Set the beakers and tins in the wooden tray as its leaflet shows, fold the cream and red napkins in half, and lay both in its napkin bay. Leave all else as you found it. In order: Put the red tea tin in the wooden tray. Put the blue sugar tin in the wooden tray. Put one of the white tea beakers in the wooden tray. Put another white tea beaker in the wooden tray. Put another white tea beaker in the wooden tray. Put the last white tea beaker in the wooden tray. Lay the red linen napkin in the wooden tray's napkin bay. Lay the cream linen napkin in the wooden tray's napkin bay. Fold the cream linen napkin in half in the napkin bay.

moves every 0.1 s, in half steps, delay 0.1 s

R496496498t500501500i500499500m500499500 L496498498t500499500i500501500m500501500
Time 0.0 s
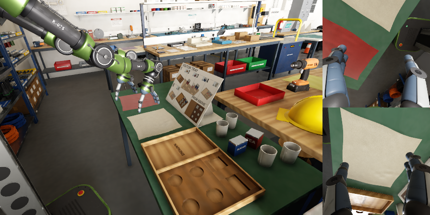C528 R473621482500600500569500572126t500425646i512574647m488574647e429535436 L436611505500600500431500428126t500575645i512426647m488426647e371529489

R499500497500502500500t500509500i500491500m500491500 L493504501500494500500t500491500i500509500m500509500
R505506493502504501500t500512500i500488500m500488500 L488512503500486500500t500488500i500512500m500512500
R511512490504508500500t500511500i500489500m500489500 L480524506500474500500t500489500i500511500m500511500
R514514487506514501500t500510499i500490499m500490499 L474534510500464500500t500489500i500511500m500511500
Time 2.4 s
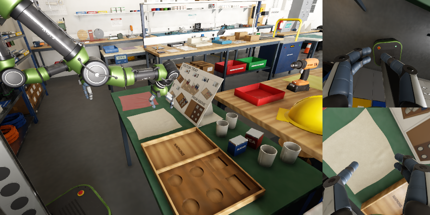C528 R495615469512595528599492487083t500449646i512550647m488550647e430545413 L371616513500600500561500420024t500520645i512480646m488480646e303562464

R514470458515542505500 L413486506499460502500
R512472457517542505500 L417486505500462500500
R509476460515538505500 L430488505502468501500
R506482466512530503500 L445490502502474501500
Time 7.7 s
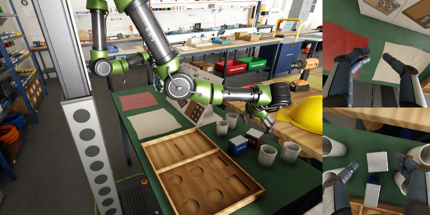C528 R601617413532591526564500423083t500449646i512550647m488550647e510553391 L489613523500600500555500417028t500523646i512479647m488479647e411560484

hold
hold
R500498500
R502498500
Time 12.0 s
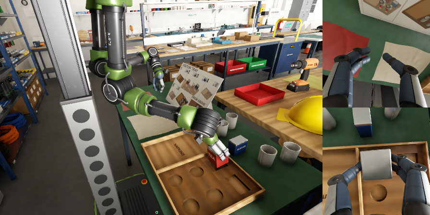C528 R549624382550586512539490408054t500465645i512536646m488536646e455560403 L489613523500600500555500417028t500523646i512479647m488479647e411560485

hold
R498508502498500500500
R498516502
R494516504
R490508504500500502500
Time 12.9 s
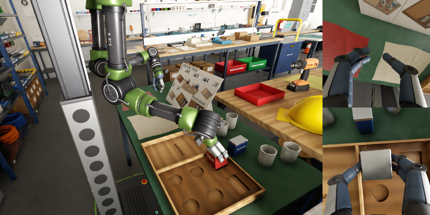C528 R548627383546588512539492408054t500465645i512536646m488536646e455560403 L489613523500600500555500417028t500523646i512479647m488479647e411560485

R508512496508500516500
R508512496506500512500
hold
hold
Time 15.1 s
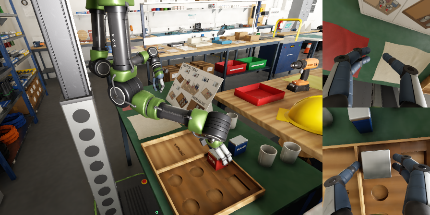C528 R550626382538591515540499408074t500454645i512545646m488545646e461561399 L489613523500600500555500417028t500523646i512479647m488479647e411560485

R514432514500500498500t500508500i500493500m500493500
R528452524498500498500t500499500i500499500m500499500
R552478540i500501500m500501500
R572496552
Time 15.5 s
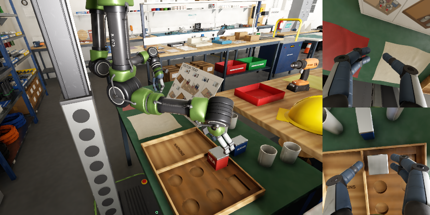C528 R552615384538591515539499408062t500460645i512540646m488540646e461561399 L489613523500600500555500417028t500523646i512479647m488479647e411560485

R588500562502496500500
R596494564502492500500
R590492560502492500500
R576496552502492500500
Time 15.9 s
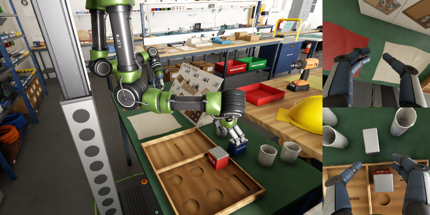C528 R566614394538591515541498409067t500457645i512542646m488542646e470562394 L489613523500600500555500417028t500523646i512479647m488479647e411560485

R552510538
R532520524
R512518512
hold
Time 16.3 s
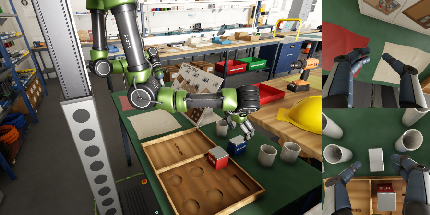C528 R577616402536592517544499410067t500457645i512542646m488542646e480561392 L489613523500600500555500417028t500523646i512479647m488479647e411560484

hold
R498500500
hold
R500502500
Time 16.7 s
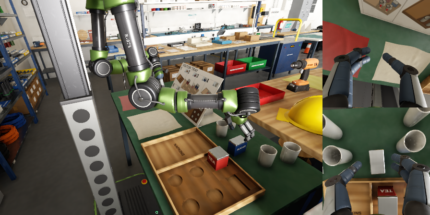C528 R578617402537591517544499410067t500457645i512542646m488542646e480561392 L489613523500600500555500417028t500523646i512479647m488479647e411560484

R500518498502500500500
R498538498t500505500i500496500m500496500
R498554496t500512500i500488500m500488500
R498558498t500512500i500488500m500488500
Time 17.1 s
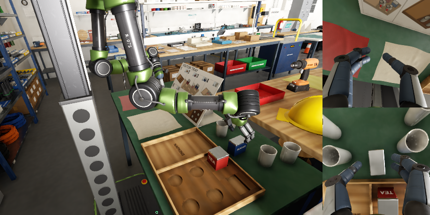C528 R578620402537591518544500410066t500458645i512541646m488541646e481561392 L489613523500600500555500417028t500523646i512479647m488479647e411560484

R498554498t500512500i500488500m500488500
R498546500t500502500i500499500m500499500
R498528500t500509498i500493499m500493499
Rt500518494i500487496m500487496
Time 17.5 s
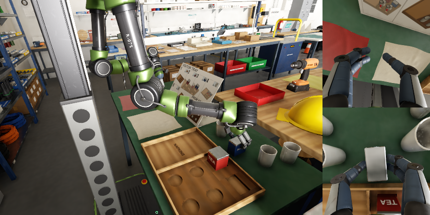C528 R578630402537591518544500410042t500470645i512529646m488529646e482561392 L489613523500600500555500417028t500523646i512479647m488479647e411560484

R498502498t500525491i500481495m500481495
Rt500523492m500482495
Rt500524492i500480495m500480495
R498500500
hold
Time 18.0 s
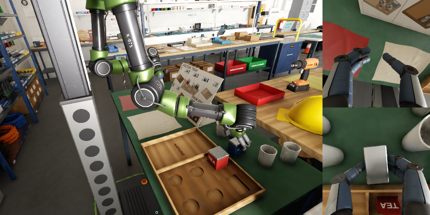C528 R578631402537591518544500410038t500473644i512528646m488528646e483561392 L489613523500600500555500417028t500523646i512479647m488479647e411560484

R500496500
R498476498
R498452496500502500500
R496438488500512498500
R494440478500522498500
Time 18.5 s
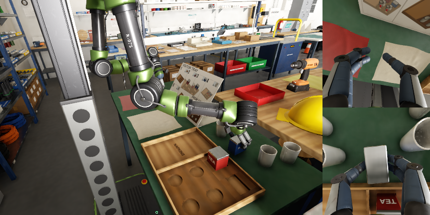C528 R578627401537591518544500410038t500473644i512528646m488528646e482561392 L489613523500600500555500417028t500523646i512479647m488479647e411560484

R492452468500534496500
R492464458498540496500
R490476454498544496500
R490484454498546496500
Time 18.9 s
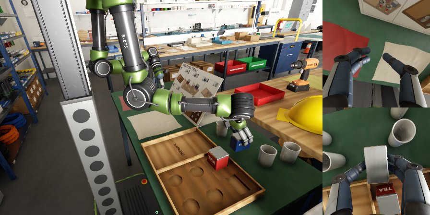C528 R577619395541591510525499403038t500473644i512528646m488528646e476562393 L489613523500600500555500417028t500523646i512479647m488479647e411560484

R490488454498548496500
R490492454496548496500
R492492454496546496500
R490494456496546496500
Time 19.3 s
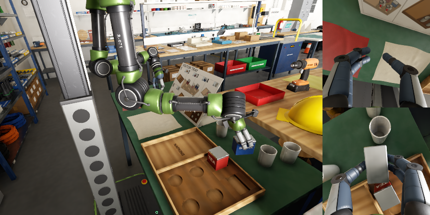C528 R576617387544590496497497400038t500473644i512528646m488528646e469562395 L489613523500600500555500417028t500523646i512479647m488479647e411560484

R490494456496546496500
R488494458496548496500
R486494458496548496500
R484494460496546498500
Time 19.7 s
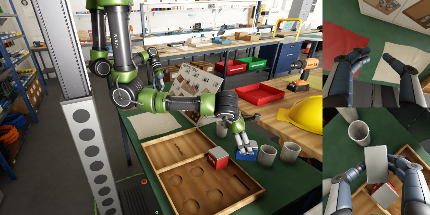C528 R575617379542589482469495405038t500473644i512528646m488528646e463562396 L489613523500600500555500417028t500523646i512479647m488479647e411560485

R482494460496546498500
R480494460496546498500
R478494462496546498500
R476494462496546500500
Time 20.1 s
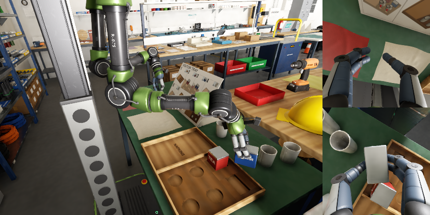C528 R572616372536588469444494417038t500473644i512528646m488528646e459561397 L489613523500600500555500417028t500523646i512479647m488479647e411560485

R474496464496546500500
R472496462494546500500
R470500462494546500500t500522493i500479494m500479494
R468504464496546500500
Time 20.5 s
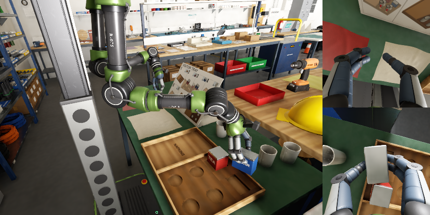C528 R567616365526587458424492436038t500473644i512528646m488528646e456561398 L489613523500600500555500417028t500523646i512479647m488479647e411560485

R470514466496544500500
R472524470496538500500
R480538480498528502500
R488544488
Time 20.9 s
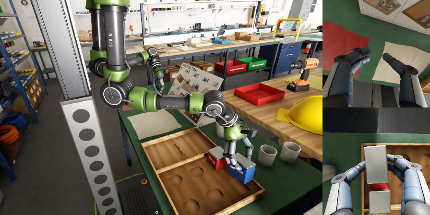C528 R562619359514586451410490457038t500473644i512528646m488528646e455561398 L489613523500600500555500417028t500523646i512479647m488479647e411560485

R494534496
R496518498498502500500
hold
hold
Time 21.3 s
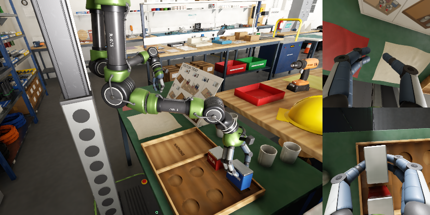C528 R561624358511586450408490461038t500473644i512528646m488528646e456561398 L489613523500600500555500417028t500523646i512479647m488479647e411560485

hold
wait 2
R500500498
R502504498502502498500
R502510498
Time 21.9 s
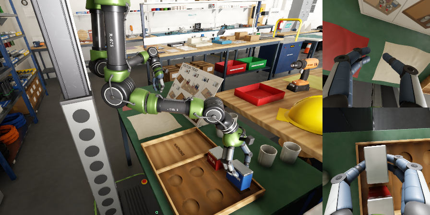C528 R561624358511586450408490461038t500473644i512528646m488528646e456561398 L489613523500600500555500417028t500523646i512479647m488479647e411560485

R502512500
R502510506
R502506510
R500504506506500498500
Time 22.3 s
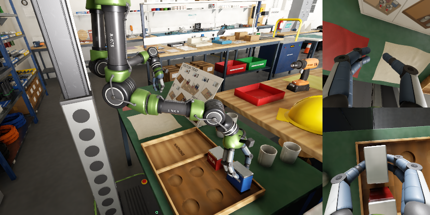C528 R562627358511586451408490462038t500473644i512528646m488528646e456561397 L489613523500600500555500417028t500523646i512479647m488479647e411560485

R498504498512500496500
R496506492516500494500
R494508490518500492500
R494510488516500492500
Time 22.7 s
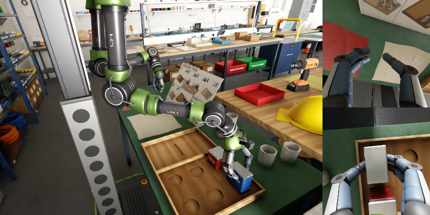C528 R562628358514590458408496461038t500473644i512528646m488528646e457561398 L489613523500600500555500417028t500523646i512479647m488479647e411560485

R494512490512500494500
R496508494
hold
hold
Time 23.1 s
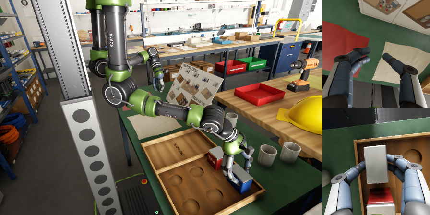C528 R561630357516591462408500461038t500473644i512528646m488528646e457561399 L489613523500600500555500417028t500523646i512479647m488479647e411560485

hold
Rt500512497i500490497m500489497
Rt500501500i500499500m500500501
Rt500499500i500501500m500502500
Rt500498500i500503500m500503500
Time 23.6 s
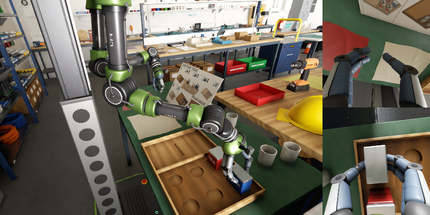C528 R561630357516591462408500461040t500471645i512529646m488529647e457561399 L489613523500600500555500417028t500523646i512479647m488479647e411560485

Rt500497500i500504500m500504500
Rt500492500i500508500m500507500
Rt500492500
Rm500505500
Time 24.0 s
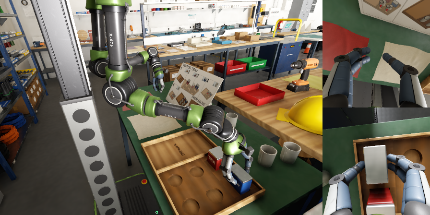C528 R561630357516591462408500461054t500464645i512535647m488535647e457561399 L489613523500600500555500417028t500523646i512479647m488479647e411560485

Rt500497501
hold
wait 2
R498486500
R498466500
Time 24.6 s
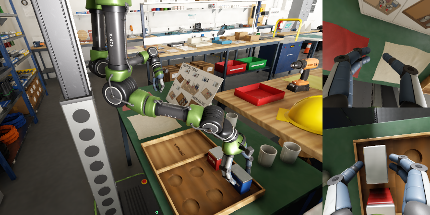C528 R561630357516591462408500461059t500461646i512537646m488537647e457561399 L489613523500600500555500417028t500523646i512479647m488479647e411560485

R500442500t500492500i500509500m500509500
R502422500t500490500i500510500m500510500
R510422508504496502500
R524438518508492504500
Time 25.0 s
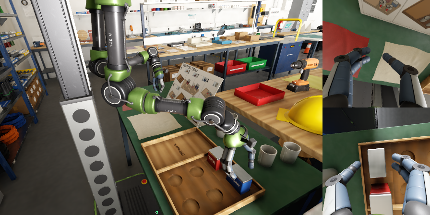C528 R562620357516591462408500461074t500454646i512545647m488545647e456561399 L489613523500600500555500417028t500523646i512479647m488479647e411560485

R546462532514486506500
R570484546518480510500
R588496558524474514500
R598500564526470516500
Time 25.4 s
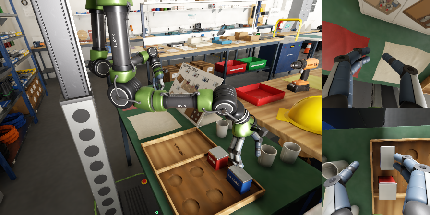C528 R570614363515595471412500453078t500451646i512547646m488547647e462562397 L489613523500600500555500417028t500523646i512479647m488479647e411560485

R600494566526468516500
R600488566526468518500
R596486564524470518500
R590490560522472518500
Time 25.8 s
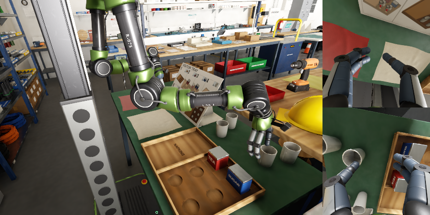C528 R588613375508599488422499438078t500451646i512547646m488547647e482561391 L489613523500600500555500417028t500523646i512479647m488479647e411560485

R574500550518478514500
R550514536514484510500
R528520522508492506500
hold
